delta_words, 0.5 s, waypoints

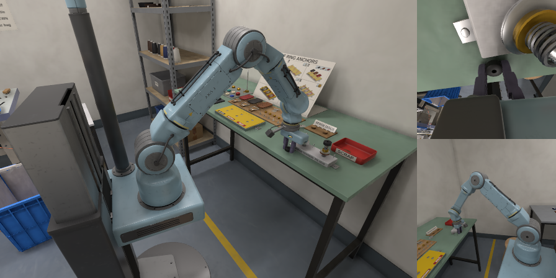R 310 522 783, 0 100 0, 54 0 -84, 24. Base. Camera 1386, -2 52 86, 100 3 0

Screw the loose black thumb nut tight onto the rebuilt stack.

R right 12 up 73 away 1 close 6 B500500500
